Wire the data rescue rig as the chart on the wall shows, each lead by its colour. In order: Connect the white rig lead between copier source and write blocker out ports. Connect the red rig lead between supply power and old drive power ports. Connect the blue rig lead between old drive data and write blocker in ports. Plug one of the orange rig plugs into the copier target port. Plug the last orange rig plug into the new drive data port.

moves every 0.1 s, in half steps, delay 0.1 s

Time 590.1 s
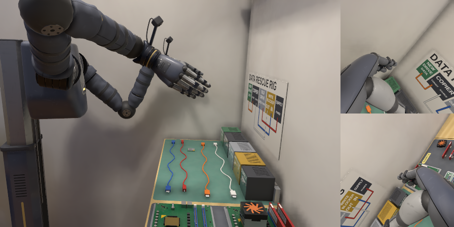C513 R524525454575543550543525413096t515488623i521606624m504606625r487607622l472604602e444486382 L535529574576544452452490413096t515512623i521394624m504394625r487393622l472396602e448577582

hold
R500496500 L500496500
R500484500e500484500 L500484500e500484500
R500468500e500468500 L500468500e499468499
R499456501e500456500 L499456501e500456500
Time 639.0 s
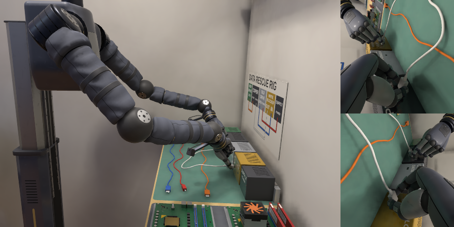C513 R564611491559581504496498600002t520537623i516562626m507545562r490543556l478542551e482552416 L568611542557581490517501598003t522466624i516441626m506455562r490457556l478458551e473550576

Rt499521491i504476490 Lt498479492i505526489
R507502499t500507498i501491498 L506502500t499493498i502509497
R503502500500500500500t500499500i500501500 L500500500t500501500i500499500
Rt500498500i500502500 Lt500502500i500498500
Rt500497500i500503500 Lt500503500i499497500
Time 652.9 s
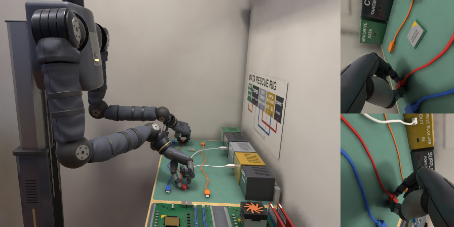C513 R518619461511582444598500518001t515535624i516558626m507544573r490540565l479539559e438573422 L522619583502582557400500503000t514464622i516442623m507455563r490458557l478459551e418573561

R497492500497496508500m500500497r500500497 L499478501503504503500
R500482500493492516500t503529487i506469484m500500497r500500497l500500498 L503452500506510506500t504480492i504519492r500499499
R503472500490486521500t503526489i505473487m500500497l500500498 L506428497510518513500t503488496i502512496l500500499
R501468501487482527500t502518494i503481492m500500497r500500497l501501498 L513416496513524516500t502493498i500508498r500499499
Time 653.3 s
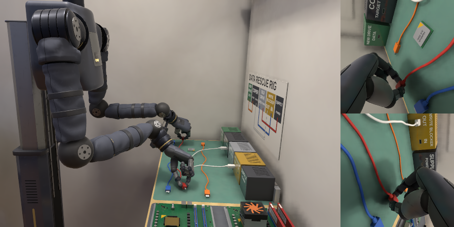C513 R518616461507581441597508523000t515536624i516557626m507544569r490540561l479539555e439573422 L523612583503580560400497508000t515463623i519441624m507455563r490458556l478458551e418573563

R504468501486480528500t502514495i502485494m500500497r500500497l501501498 L530416490513528516500t502491497i498510496
R506466503487480530500m500500497l500501498 L545428483508530517500t502492498i500509497
R506466500490480530500m500500497r500501498l500500498 L560448472504530516500t502490497i502510496
R507464499493478530500m500500497l500501498 L567468459501532513500t502491497i502508497
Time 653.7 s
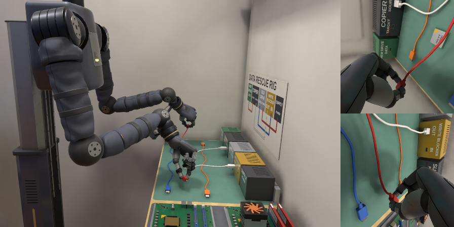C513 R518609461500575434589531535000t515536624i516558626m507544566r491540558l479540553e446572423 L530595581507576565406484529001t516465623i516441624m507455562r490457555l478458550e427570572

R510462499496476530500 L564484448500534511500t501489497i501510497
R514460500498476530500t502514496m500501498r499501499l500501499 L554494441499534510500t501486496i502513496
R521458499500474528500 L544502437496534507500t501484494i502516494
R528460497503474525500e554478495 L536506434494534506500t502481493i504520492
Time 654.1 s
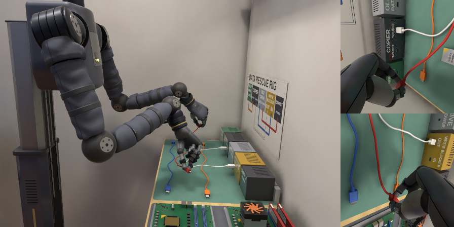C513 R520600461496573431572550548001t515535624i516558626m507545563r490541557l479541551e455570424 L543592569516577562417476551001t516464623i516441625m507455562r490457555l478458550e442567574

R538464496508472523500r500502499e561470479 L529508435493534504500t502479491i504523490
R547470493513472518500e557468475 L523510435490534504500t502482492i503520491
R551478492517470514500t502516494i503484494 L519510434491534503500t503485494i500516493
R552488490520470509500t503519493i504481493 L516510436490534501500t504488496i500513495
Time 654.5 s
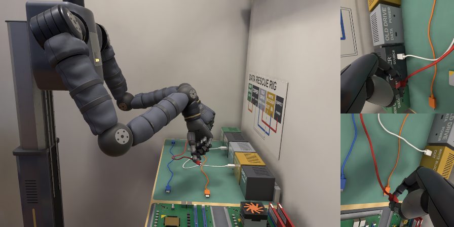C513 R528594461498575434554556563001t515535624i516558626m507545562r490543556l478542551e467564421 L549594556527580554432476569000t514463623i518442625m507455562r490457555l478458550e449565573

R552496490524472502500t503522491i504478490 L512512441489534500500t503489497i501510497
R550502490525472495500t503524490i503474488 L509512443490534499500t502488496i501511496
R544508490524474490500t504527488i502471485 L507512445490534499500t502485494i502514494
R538514488524474487500t506529486i504469484 L507512445489534497500t502490496i502511496
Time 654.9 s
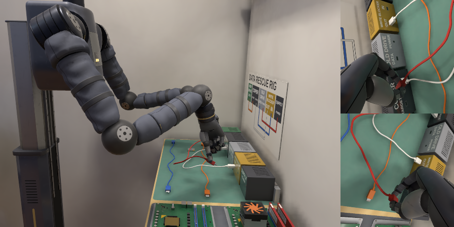C513 R541593459511586451535543583000t514536624i518558626m507545562r490543556l478542551e471560416 L553597541540583538454482587001t516464623i516441625m507455562r490457555l478458550e453564572

R533518488526476483500t506526489i504473487 L506512449487532496500t501488496i502512496
R527520487524478479500t506522491i504476490 L505512451489532494500
R523524489523478478500t505525489i505474488 L506514452489532494500t501490497i502510497
R520526489521478476500t505528487i506471486 L506514452489534494500
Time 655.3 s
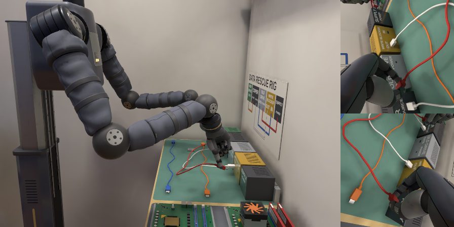C513 R549597458530591470523523594000t516536624i516558626m507545562r490543556l478542551e467561409 L555600529550584520477491597001t516464623i516441625m507455562r490457555l478458550e455563572

R516528490520480475500t503526489i505473487 L506516455490534493500e516496487
R511530492520480475500t503523491i505476489 L506520455490532493500t501489497i501512496e516500482
R511534492517480475500t503519492i504479491 L509526446492524494500
R514536492514484477500t502513495i503485494 L513532442496516496500
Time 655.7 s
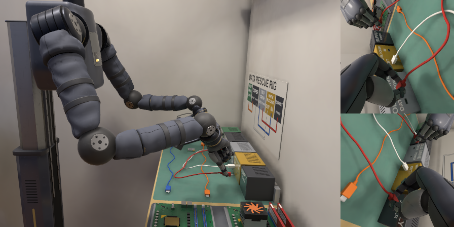C513 R553603456549586490511506599000t516536624i516558626m507545562r490543556l478542551e460562403 L557604518556583501500498600001t516464624i516441625m507455562r490457555l478458550e459562570

R516540493509492486500 L514536455
R517538497 L513532473499502499500
R510524501t502515495i502486495 L506518489
L501506499
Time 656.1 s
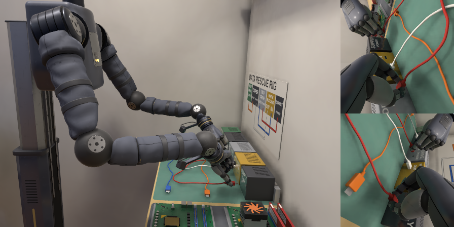C513 R557611455557582497505500600001t516535624i517558626m507545562r490543556l478542551e458563402 L560611509558582497505500600001t516464624i516441625m507455562r490457555l478458550e463562563

hold
hold
hold
L501500501
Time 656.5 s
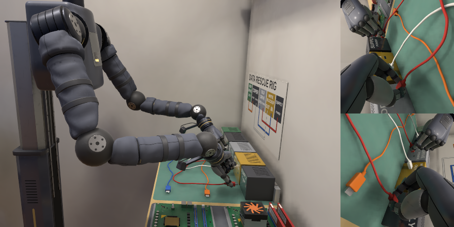C513 R556612455557582497505500600001t516535624i517558626m507545562r490543556l478542551e458563402 L560611509558582497505500600001t516464624i516441625m507455562r490457555l478458550e463562562

R506500500 L504500501
R511498500499500499500 L508498503
R516498502 L513498502500502500500
R517500500 L514500500
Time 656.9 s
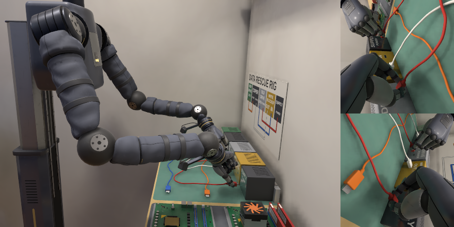C513 R558611455557582497505500600001t516535624i517558626m507545562r490543556l478542551e459563403 L561611509558582497505500600001t516464624i516441625m507455562r490457555l478458550e464562562

R516500499501498499500 L516500499500502500500
R514498497501496499500 L514500500500504500500
R513500496500492500500 L514498503500508500500
R514500497500488500500 L514500503500510500500t500487495i502513495
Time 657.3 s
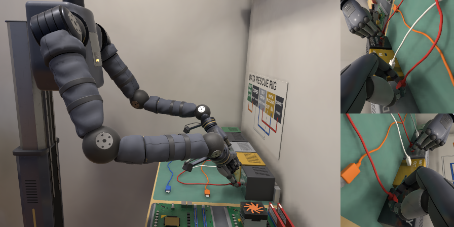C513 R561611455558582498503500600001t517536624i517558626m507545562r490543556l478542551e462562404 L564611509557582495508500600001t517464624i516441625m507455562r490457555l478458550e467560561

R511500497500492500500t501517494i502482493 L513500502500508500500t500484494i503516494
Rt501520493i503479491 Lt500481492i504519492
R509502497t501523491i504476489 Lt500478491i504522490
Rt502526489i505473487 Lt500476489i503525488
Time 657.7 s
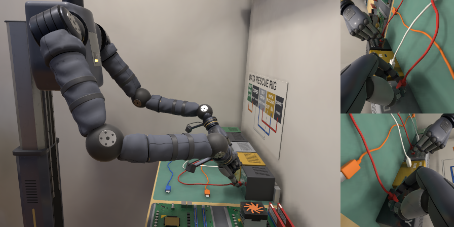C513 R562611455557582501498500600001t517536624i517558626m507545562r490543556l478542551e465560404 L565611510557582492513500599000t517463623i519441625m507455562r490457555l478458550e470558560

Rt502528487i504471485 Lt500474488i502528486
Rt502529486i505469484
Lt501474488
R507500499500498500500t502529487 L508500500
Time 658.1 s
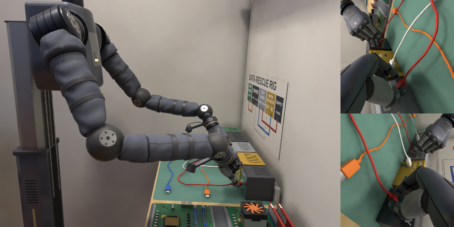C513 R562611455557582501498500600000t517537624i517558626m507545562r490543556l478542551e465560404 L565611510557582493513500599000t517463623i517441625m507455562r490457555l478458550e470558560

R514500497500494500500 L516502502500506500500
R523502495500490500500 L523502500501514499500
R527502493499486499500 L528500500500516497500
R530502493499488499500 L533500502499512499500
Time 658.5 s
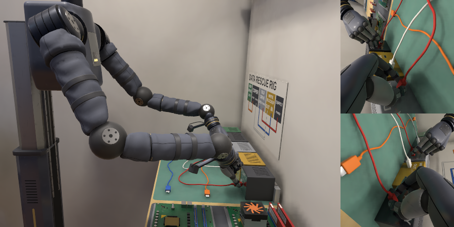C513 R563611455557582505492500600000t518536624i517558626m507545562r490543556l478542551e467559405 L565611509556582489520500598000t519463623i517441625m507455562r490457555l478458550e473556559

R524504496500492500500 L530500502499506499500
R520504494 L520502500
R513504496499508499500 L511502500501492499500
R504504499500516497500 L504502499501486499500
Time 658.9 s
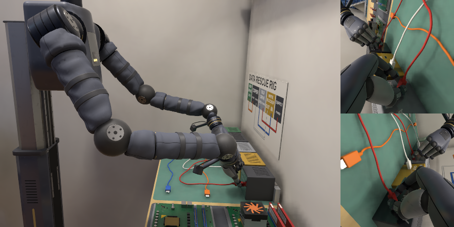C513 R564611455556582507487500599000t520537624i517558626m507545562r490543556l478542551e470558406 L567611510555582486524500597000t520462623i517441625m507455562r490457555l478458550e476554558

R504504499501512499500 L504502499
R506504497500506500500 L504502499499496499500t501474488i504527486
hold
L507500499500498500500
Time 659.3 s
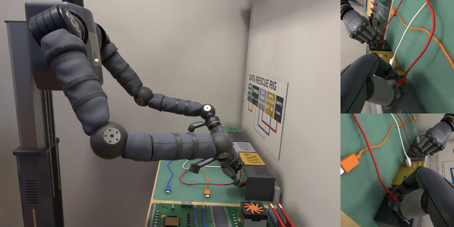C513 R564611455557582504494500600000t518537624i517558626m507545562r490543556l478542551e467559405 L566611510556582489518500598000t518463623i517441625m507455562r490457555l478458550e473556559

hold
hold
R500502500500512500500 L501500499501486499500
R494502503500522500500 L496500496500476500500
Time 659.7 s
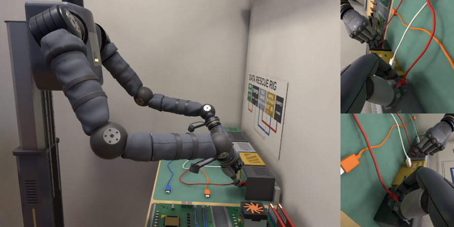C513 R564611455557582503495500600000t518537624i516558626m507545562r490543556l478542551e467559405 L566611509556582491517500599000t518463623i516441625m507455562r490457555l478458550e473556559

R496502501500518500500 L496500496499480499500
Rt503522490i504476489 Lt503476489i504523489
R497500500t503519492i503479491 Lt503483494i503515495
Rt503514495i502485494 Lt502488496i501510497
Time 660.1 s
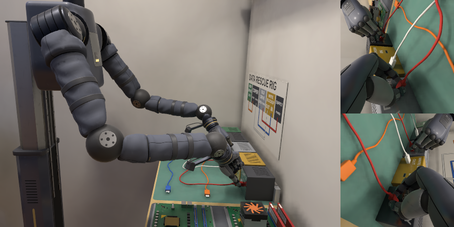C513 R563611455557582497505500600000t516536624i516558626m507545562r490543556l478542551e464561405 L566611509558582497505500600000t516463623i517442625m507455562r490457555l478458550e469559560

Rt503512496i502487496 Lt501491497i500508497
Rt501504499i501496499 Lt500496499i500503499
Rt500499500i500501500 Lt500500499i501500500
Rt500498500i500502500 Lt500501500i500498500
Rt500497500i499503500 Lt500502500i500497500
Rt500496500i499503500 Lt500503500i500496500
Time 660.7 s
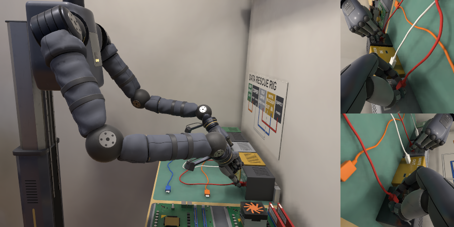C513 R563611455557582497505500600004t516534624i516560626m507545562r490543556l478542551e464561404 L566611509558582497505500600003t516466624i517440625m507455562r490457555l478458550e469559560

Rt500492500i499508499m500499505r500498504l500500503 Lt500509500i499493500m500501505r500502504l501502502
Rt500493500m500499504r500499503l500499503 Lm500501506r500501503l501502505
Rm499499507r500498507l501498506 Lm500500507r500502507
Rm499500503r500500504l500499504 Lt499502500i499498500m500500506r500501504l500501506
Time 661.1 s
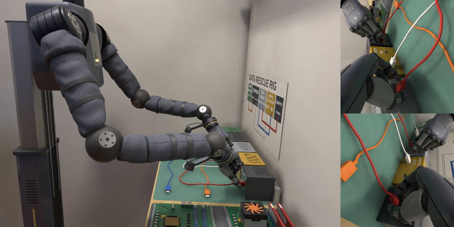C513 R563611455557582497505500600014t515527624i515567625m507544566r490542559l478541553e464561404 L566611509558582497505500600014t516473624i516433625m507456566r490459558l478460553e469559560

R499498501r500500504l500500503 L497496503m500500505
R490484501500502500500m500500502r500500502l500500502 L487482510r500500502l500500503
R477470503500508503500i500499500r500500502 L474468522500496500500m499500502r500500502l501500502
R467466504500518508500m500500502 L463466537500484500500r500500502
